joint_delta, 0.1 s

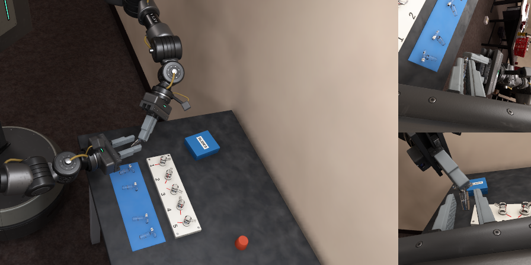R joints 72 39 -98 93 12 4 73, 660 -61 143, 52 85 -9, 86 -52 2, 30. L joints 91 16 -99 63 -30 34 141, 676 -31 158, 5 -83 -55, -30 -54 79, 6. Torso joints 664. Camera 936 -696 1041, -10 65 -75, 90 38 21

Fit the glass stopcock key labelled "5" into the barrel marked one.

R500509500509500500498500 L500500500501500499500494
